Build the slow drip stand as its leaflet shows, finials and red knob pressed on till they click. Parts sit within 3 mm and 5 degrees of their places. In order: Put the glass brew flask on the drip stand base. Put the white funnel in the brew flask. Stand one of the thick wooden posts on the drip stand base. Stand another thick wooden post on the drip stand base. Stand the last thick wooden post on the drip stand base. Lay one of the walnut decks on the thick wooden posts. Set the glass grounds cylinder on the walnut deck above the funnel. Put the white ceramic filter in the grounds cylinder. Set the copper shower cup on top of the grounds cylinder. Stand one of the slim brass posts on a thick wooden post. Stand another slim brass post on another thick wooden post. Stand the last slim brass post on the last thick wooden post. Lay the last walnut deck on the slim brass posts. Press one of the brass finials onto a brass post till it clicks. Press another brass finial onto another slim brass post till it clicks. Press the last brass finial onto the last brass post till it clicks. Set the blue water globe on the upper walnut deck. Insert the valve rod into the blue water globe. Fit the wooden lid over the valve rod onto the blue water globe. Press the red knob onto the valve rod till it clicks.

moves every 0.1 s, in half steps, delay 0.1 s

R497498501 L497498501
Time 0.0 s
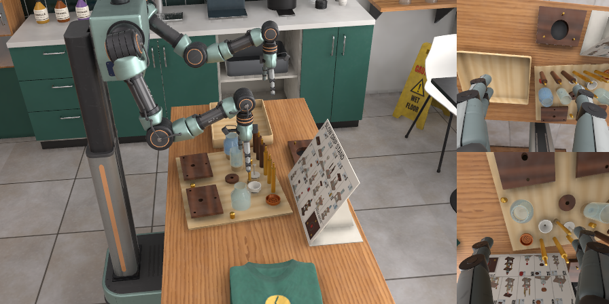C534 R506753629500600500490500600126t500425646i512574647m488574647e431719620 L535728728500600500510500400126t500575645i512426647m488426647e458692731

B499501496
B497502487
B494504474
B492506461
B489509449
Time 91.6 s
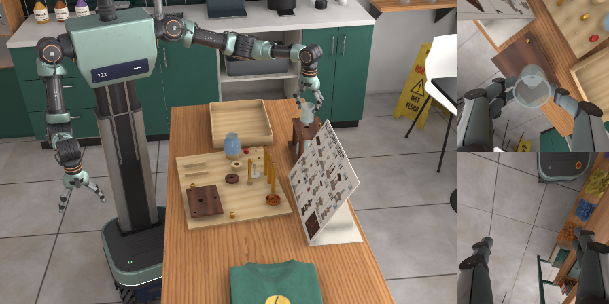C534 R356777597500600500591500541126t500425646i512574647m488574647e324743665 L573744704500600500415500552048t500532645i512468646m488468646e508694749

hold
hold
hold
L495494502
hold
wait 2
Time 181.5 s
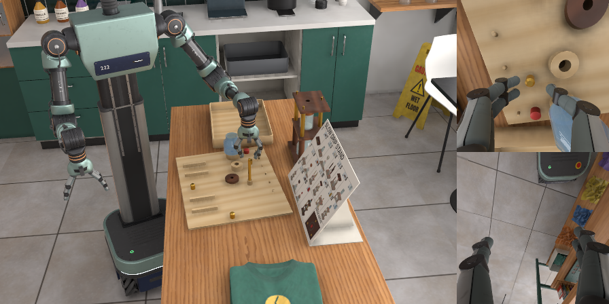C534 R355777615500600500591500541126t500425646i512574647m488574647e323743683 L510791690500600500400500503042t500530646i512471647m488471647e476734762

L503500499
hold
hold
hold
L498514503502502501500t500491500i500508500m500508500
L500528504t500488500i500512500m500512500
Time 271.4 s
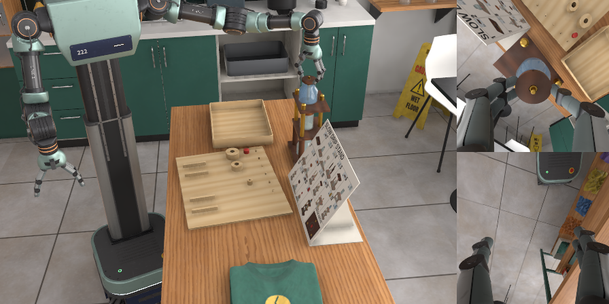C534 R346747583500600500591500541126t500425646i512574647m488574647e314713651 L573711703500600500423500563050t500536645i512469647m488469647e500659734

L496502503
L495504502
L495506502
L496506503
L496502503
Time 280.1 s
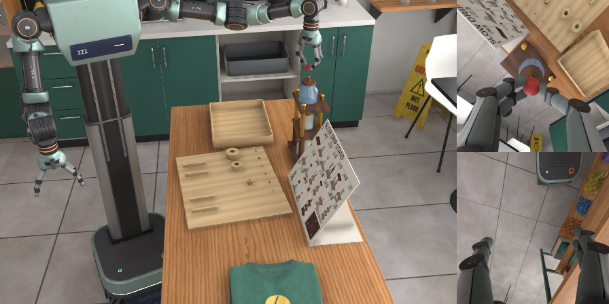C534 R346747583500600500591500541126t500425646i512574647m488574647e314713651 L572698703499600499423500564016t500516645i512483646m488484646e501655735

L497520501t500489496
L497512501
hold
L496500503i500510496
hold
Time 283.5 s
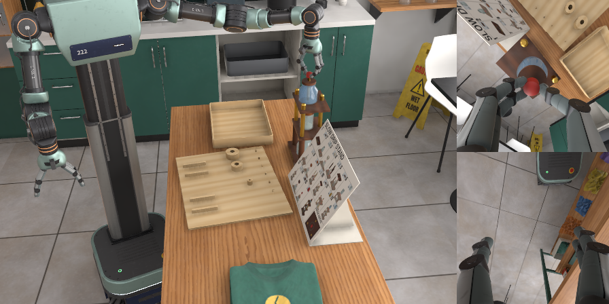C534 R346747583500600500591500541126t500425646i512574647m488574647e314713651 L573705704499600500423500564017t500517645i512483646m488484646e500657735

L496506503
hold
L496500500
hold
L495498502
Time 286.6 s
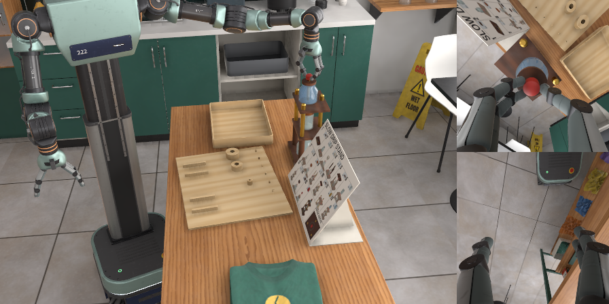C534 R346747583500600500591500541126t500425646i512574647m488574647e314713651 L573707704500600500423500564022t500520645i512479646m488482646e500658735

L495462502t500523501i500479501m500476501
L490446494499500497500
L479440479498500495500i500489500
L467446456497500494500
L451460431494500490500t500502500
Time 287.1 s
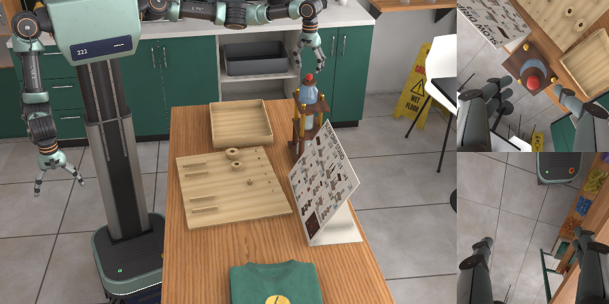C534 R346747583500600500591500541126t500425646i512574647m488574647e313713651 L570695699503600499423503564068t500543645i512458647m488458647e501654738

L439476413492500486500
L435486408492500486500
L432490405491500488500
L435492404491500488500
L440498411492500486500
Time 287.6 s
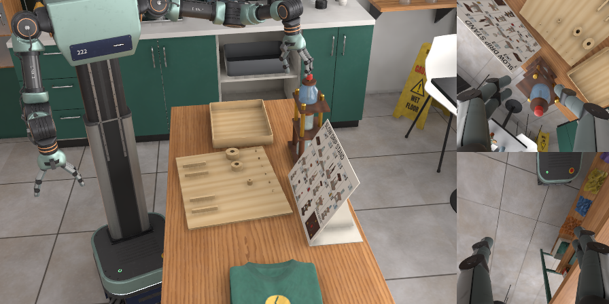C534 R346747583500600500591500541126t500425646i512574647m488574647e314713651 L555691676514599493424515564070t500544645i512457647m488458647e500655741

L446510421492500486500
L456524439494500490500
L475536467496500495500
L486534488
L494518499
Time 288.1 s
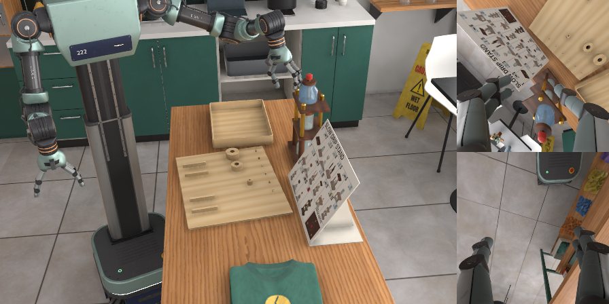C534 R346747583500600500591500541126t500425646i512574647m488574647e314714651 L545697660523597488426525562070t500544645i512457647m488458647e497668733

hold
hold
hold
hold
hold
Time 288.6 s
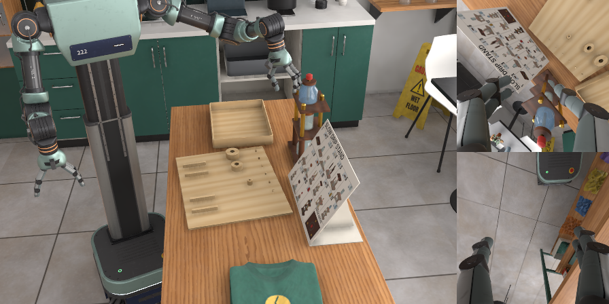C534 R346747583500600500591500541126t500425646i512574647m488574647e314714651 L545699660523597488426525562070t500544645i512457647m488458647e496669733

hold
hold
hold
hold
hold
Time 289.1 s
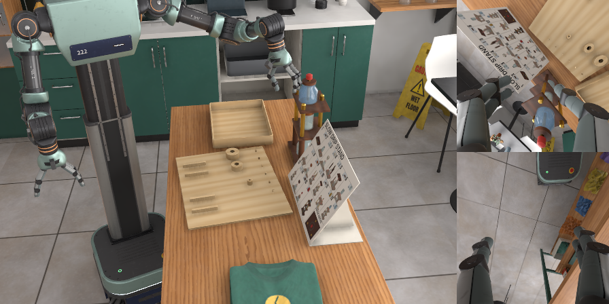C534 R346747583500600500591500541126t500425646i512574647m488574647e314713651 L545699660523597488426525562070t500544645i512457647m488458647e496669733

hold
hold
hold
hold
hold
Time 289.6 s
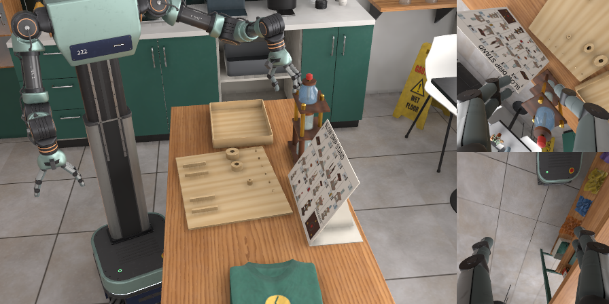C534 R346747583500600500591500541126t500425646i512574647m488574647e314713651 L545699660523597488426525562070t500544645i512457647m488458647e496669733

done
